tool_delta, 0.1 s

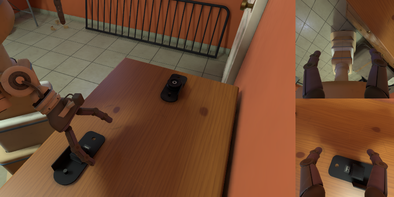R -127 458 308, 67 73 -13, -19 -1 -98, 121, tips 0 -69 146, 0 68 147. L -301 269 702, 0 100 0, 36 0 -93, 126, tips 0 75 146, 0 -74 147. Camera 509, 1 70 71, 100 -1 0

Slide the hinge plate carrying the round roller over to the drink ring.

R511490498500501500499t500500500i500499500 L499500500500500500500
